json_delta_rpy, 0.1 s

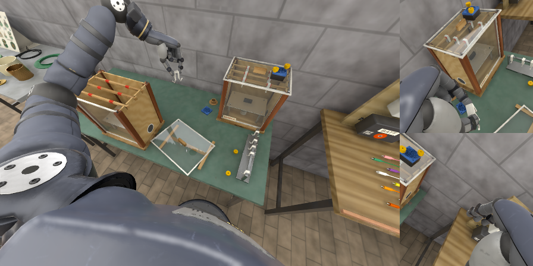R 496 -355 1274, 0 0 -100, 100 0 0, 96, tips 15 -12 123, 21 106 124, 4 106 125, -13 107 122, -28 104 102. L 522 277 1132, -19 -25 -95, -79 61 -1, 5, tips 15 -33 124, 16 -61 125, 6 -45 62, -10 -43 56, -22 -42 50. Base. Head 21 56. Camera 116 25 1418, 52 20 -83, 36 -93 0

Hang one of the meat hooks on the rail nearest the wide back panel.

{"left": {"position": {"x": 2.2, "y": 23.5, "z": -1.0}, "rotation": {"roll": 0.1, "pitch": 0.1, "yaw": 2.9}, "grip": 0.00}}
